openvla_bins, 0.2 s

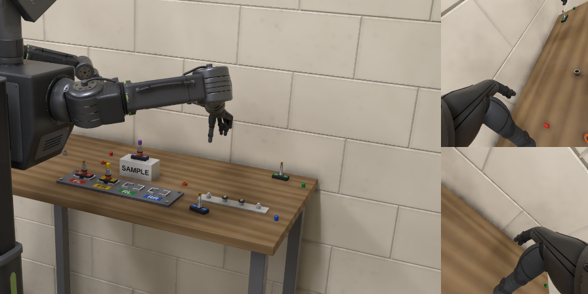R -12 -36 1867, -5 95 32, 44 -26 86, 81, tips 13 -9 104, 19 88 105, 5 89 105, -9 33 56, -18 32 50. L -393 -114 2040, -5 95 31, -78 16 -61, 81, tips 13 9 104, 20 -85 106, 5 -89 105, -8 -34 56, -18 -33 50. Base. Camera 1567, 5 -95 -31

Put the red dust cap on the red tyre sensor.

128 128 128 128 128 128 189 128 132 129 128 121 128 128 121 128 128 128 128 128 128 128 127 141 132 128 128 128 190 128 121 128 128 134 128 128 135 128 128 128 128 128 128 128 128 128 128
